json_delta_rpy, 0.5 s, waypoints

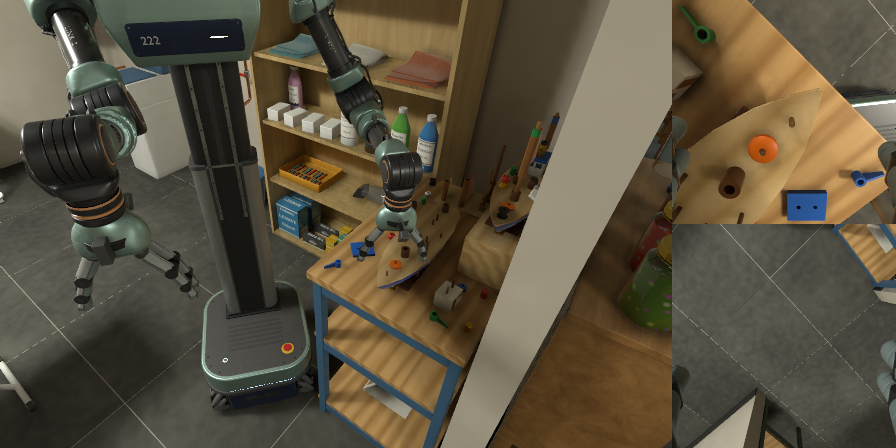R 617 -90 352, 0 0 -100, 0 100 0, 126, tips 0 -75 146, 12 74 147, -12 74 147. L 413 392 147, 0 1 -100, -17 -99 -1, 126, tips 0 75 146, 12 -74 146, -12 -74 146. Base. Camera 1058 109 785, -77 17 -62, 22 98 0

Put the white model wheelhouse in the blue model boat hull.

{"right": {"position": {"x": -1.1, "y": 1.1, "z": 0.9}, "rotation": {"roll": -0.1, "pitch": -0.1, "yaw": 0.0}}, "left": {"position": {"x": 11.5, "y": 33.7, "z": -8.7}, "rotation": {"roll": 1.1, "pitch": -2.5, "yaw": 10.2}, "grip": 0.80, "thumb": {"thumb_x": 0.0, "thumb_y": -15.4, "thumb_z": 0.4}, "index": {"index_x": 0.0, "index_y": 17.5, "index_z": 0.4}, "middle": {"middle_x": 0.0, "middle_y": 17.2, "middle_z": 0.4}}, "base": {"forward": -0.4, "left": 0.4, "turn_left": 0.0}}
